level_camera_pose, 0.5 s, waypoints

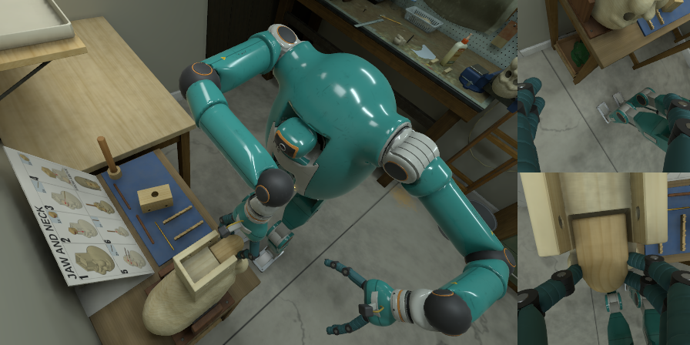R 68 640 236, -19 98 -11, -59 -2 80, 43, tips 0 -30 145, 12 31 146, -12 28 146. L 312 655 129, -54 80 24, -8 -33 94, 126, tips 0 75 145, 12 -74 147, -12 -74 147. Base. Camera 1620, 16 80 57, 98 -20 0
R517660309481598489441498580043t500500500i500500500m500500500 L578664282446580524492467594126t500500500i500500500m500500500 B500500500

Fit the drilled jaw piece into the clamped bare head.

R517660309481598489440498580083t500470505i500529503m500527504 L578664282445580524492467594126
